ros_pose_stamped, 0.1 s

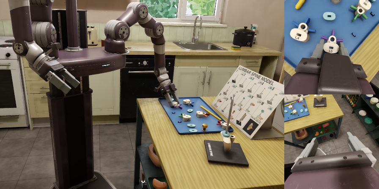R 298 -163 303, 58 53 -62, 74 -65 13, 94. L 180 538 27, 61 7 -79, 12 -99 0, 49. Base. Camera 1156 -496 627, -73 58 -36, 61 79 4
right_pose: {position: {x: 0.2979, y: -0.1633, z: 0.3033}, orientation: {x: -0.808, y: -0.397, z: -0.417, w: 0.123}}
right_gripper: {position: 0.0940}
left_pose: {position: {x: 0.1804, y: 0.5385, z: 0.0274}, orientation: {x: -0.943, y: -0.055, z: -0.326, w: 0.019}}
left_gripper: {position: 0.0491}
base: {forward: 0.0000, left: 0.0000, turn_left: 0.000}

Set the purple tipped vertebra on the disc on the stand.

right_pose: {position: {x: 0.2980, y: -0.1632, z: 0.3033}, orientation: {x: -0.808, y: -0.397, z: -0.417, w: 0.124}}
left_pose: {position: {x: 0.1801, y: 0.5384, z: 0.0304}, orientation: {x: -0.943, y: -0.055, z: -0.327, w: 0.020}}
left_gripper: {position: 0.0391}
